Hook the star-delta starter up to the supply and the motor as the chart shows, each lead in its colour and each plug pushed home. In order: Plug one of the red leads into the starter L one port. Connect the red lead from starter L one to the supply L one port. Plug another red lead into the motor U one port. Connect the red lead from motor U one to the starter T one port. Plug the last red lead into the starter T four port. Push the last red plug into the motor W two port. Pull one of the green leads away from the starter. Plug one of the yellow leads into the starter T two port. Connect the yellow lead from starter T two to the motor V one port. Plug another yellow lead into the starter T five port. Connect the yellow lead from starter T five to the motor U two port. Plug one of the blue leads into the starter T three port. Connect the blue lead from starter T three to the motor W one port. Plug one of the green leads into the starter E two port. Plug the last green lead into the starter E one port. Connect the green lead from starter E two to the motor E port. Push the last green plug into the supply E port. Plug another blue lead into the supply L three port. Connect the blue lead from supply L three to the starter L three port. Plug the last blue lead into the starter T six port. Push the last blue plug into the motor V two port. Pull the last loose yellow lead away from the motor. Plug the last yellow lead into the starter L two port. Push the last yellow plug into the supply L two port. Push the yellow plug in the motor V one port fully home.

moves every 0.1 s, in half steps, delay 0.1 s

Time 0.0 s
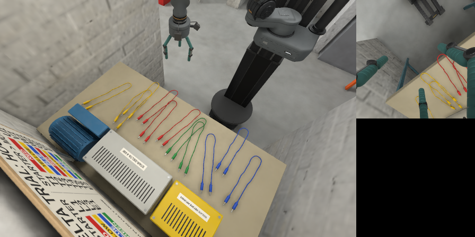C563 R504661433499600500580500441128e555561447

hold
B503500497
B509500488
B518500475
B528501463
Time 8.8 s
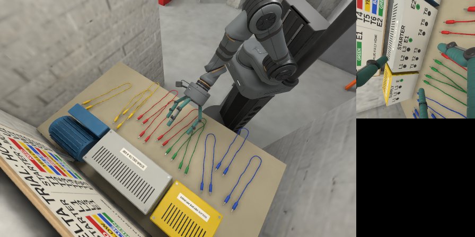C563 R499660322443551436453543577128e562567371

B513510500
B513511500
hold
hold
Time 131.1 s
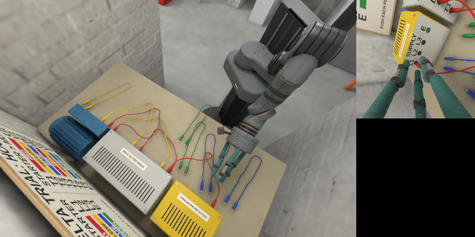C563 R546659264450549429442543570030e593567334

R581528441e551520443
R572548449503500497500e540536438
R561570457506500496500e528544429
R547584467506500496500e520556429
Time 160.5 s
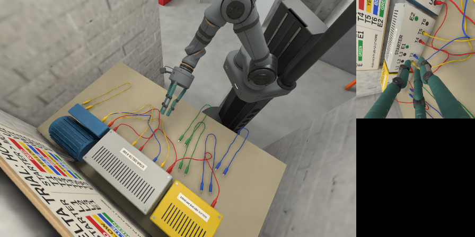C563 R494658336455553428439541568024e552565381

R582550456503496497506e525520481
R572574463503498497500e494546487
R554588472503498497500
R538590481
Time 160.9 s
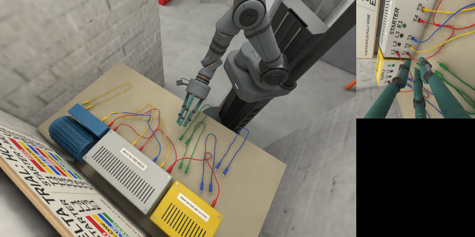C563 R509669328457555429439541568028e554571378

R527578488
R520558492
R512534496503500499500
hold
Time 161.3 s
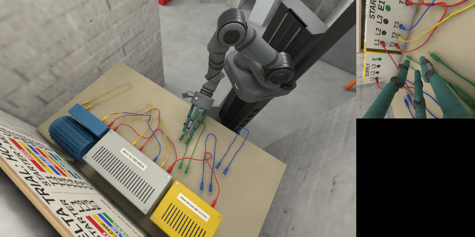C563 R516687325458556429439540568030e546586377

hold
R500500500
hold
R493508502
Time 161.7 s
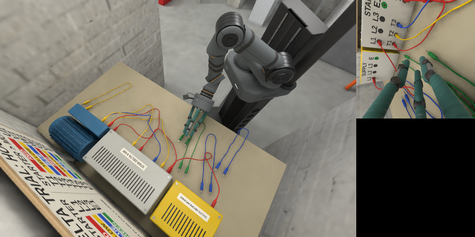C563 R516687325458557429439540568030e546586377

R483522507
R476538509500502500500
R473550506
R479550499500502500500
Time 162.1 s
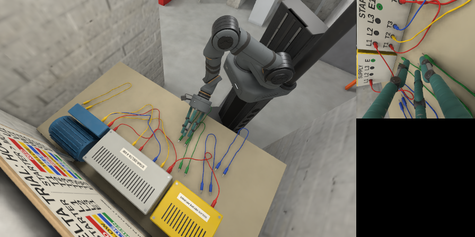C563 R512693326458557429439540568030e541594378

R489542496
R497526497500502500494
R498512499
R499502497500500500492
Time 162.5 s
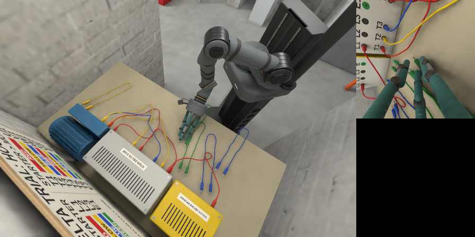C563 R510700326458557429440540569029e538599378

hold
R500500500
hold
hold
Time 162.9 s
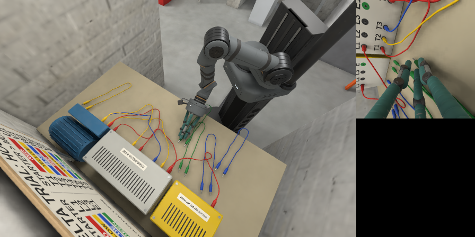C563 R510700325458557429440540569021e538599378

R500500500500500500503
R500502500
R500506500
R500510500500502500500
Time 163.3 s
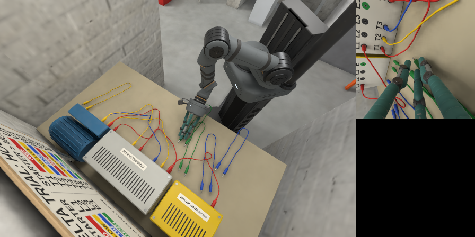C563 R510701325458557429439541569024e538600378

hold
R498508499
R498508499503500499490
R498508499503500499490
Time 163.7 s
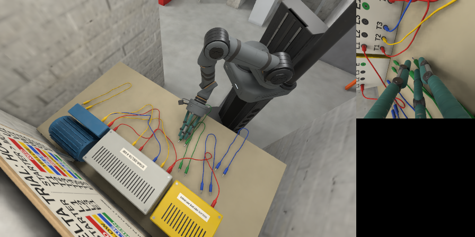C563 R510701325457556429440540569022e538600378

R498508499503500499478
hold
R496506501500502500500
hold
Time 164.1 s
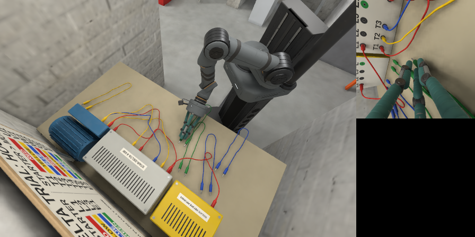C563 R511701325458556429440541569016e538601378

hold
hold
hold
hold
R506498513
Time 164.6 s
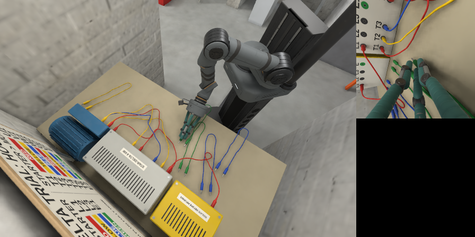C563 R511701325457556429440541569015e538601378

R516488527
R526474534
R527460539
R520444534
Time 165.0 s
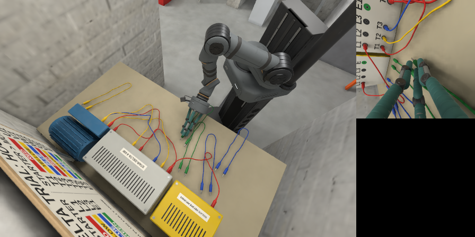C563 R515697331457557430440540569015e541595385

R506426525
R483414511
R465410499500500500500
R446414492
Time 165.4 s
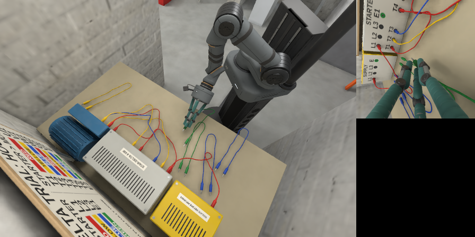C563 R514681336457557430440540570015e549577385

R434422490
R419440489495502502500
R406460489492502504500
R398480489492502506500
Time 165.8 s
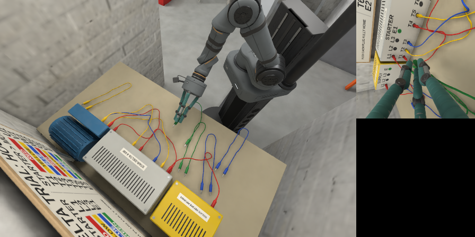C563 R501666334457557430441540570015e552569380

R396494488494502506500
R394498487494502506500
R394500487494504504500
R396502488494504504500
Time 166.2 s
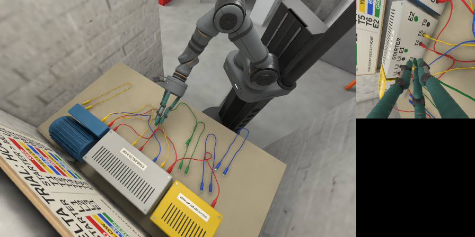C563 R478664331455552428440542568015e540573379

R398504489496504505500
R406520491502504501500
R418536493508504496500
R439540494510502497500
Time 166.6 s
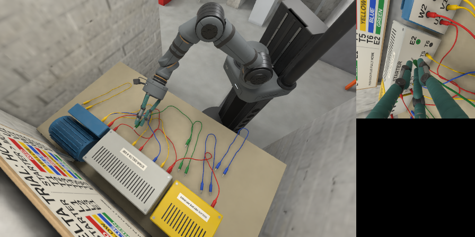C563 R454666328454552428441542569015e523583376

R458536494510502497500e470530488
R472526488505502498500e486522487
R482516483e492520487
R491508489e499512491
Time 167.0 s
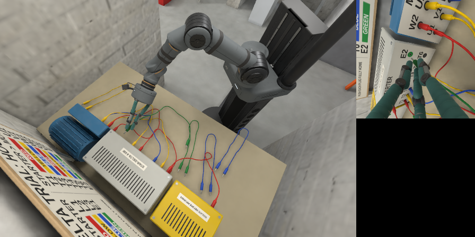C563 R446672326455557431442540571015e519587375

R497502497e499502497
hold
hold
hold
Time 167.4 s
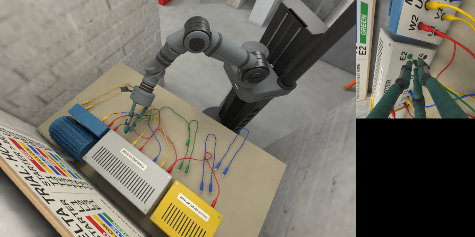C563 R445673325454556431442540571015e518589374

hold
hold
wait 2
R496502492
R494502487
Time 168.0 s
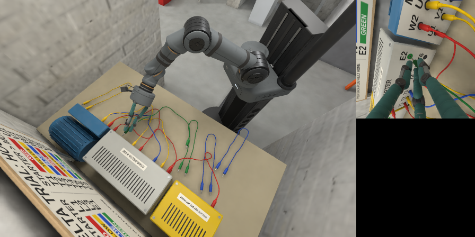C563 R444674324455556431442541571015e518589373

R491502489
R492500493
R492498491
R493500489
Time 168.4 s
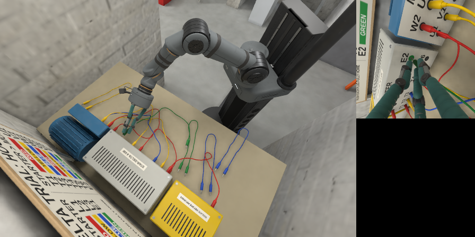C563 R443674323455557431442540571015e517589372

hold
hold
hold
R498500495497500501500
R496500492494500504500
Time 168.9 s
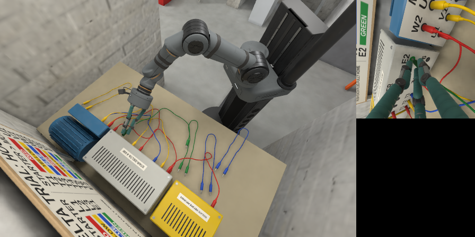C563 R442674322454556431443540571015e517590372

R495500490494500506500
R495498490494500506500
R496498492492500506500
R496498488492500506500
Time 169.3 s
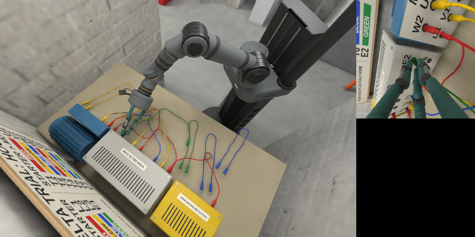C563 R442674321452552429442541570015e517592372

R492498480494500504500
R490498473497498503500
hold
hold
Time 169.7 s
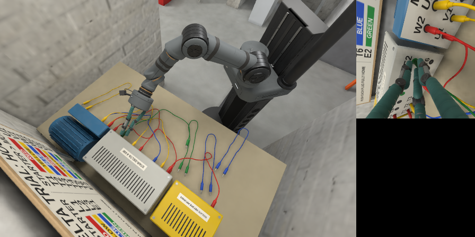C563 R441674320451549428441542569016e516594371

R499498491
R503498499
R504498501
hold
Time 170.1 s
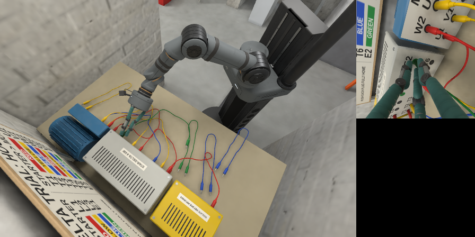C563 R441674320451549428441542569015e517594372

hold
R504498499499498502515
R504498499499498502508
hold
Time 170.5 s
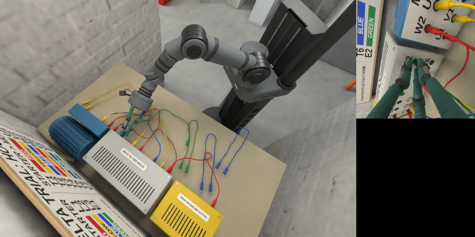C563 R441674320451548427440542568018e517594372

R499500502
R502494507499500497506
R510478514
R525464521500500500500
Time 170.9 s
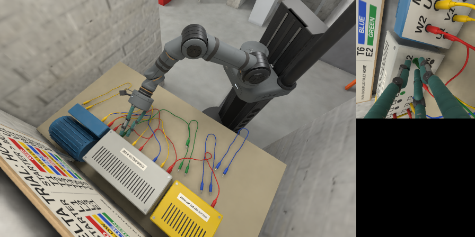C563 R441673320452548427440543568025e517594373

R540454524499496502500
R560452516499492502500
R580458502500490500500
R596468480501488498500
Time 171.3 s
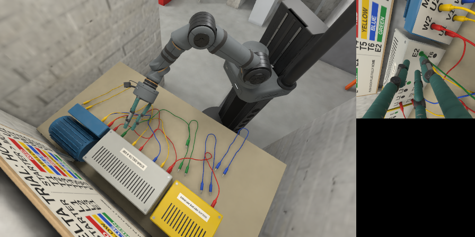C563 R452663325453547425438542566030e527582376

R600484456503486497500
R597498440505486498500
R594502435505486498500
R593500437506486496500
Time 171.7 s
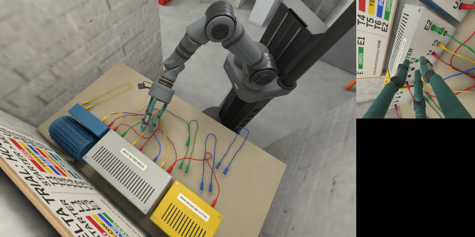C563 R473660315460550423432541561030e539574370

R595500439506486496500
R595506439506486496500
R594514441506486496500
R588524446505488498500
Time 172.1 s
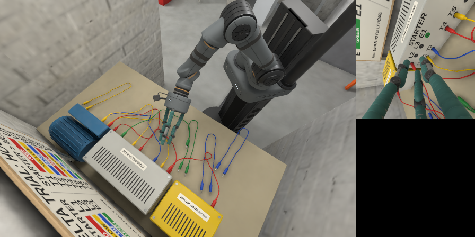C563 R491660304468553422429541557030e547571364

R579538455505488498500e527514469
R564544467503490497500e515520475
R543538479503492499500e502522482
R525526489e499514489
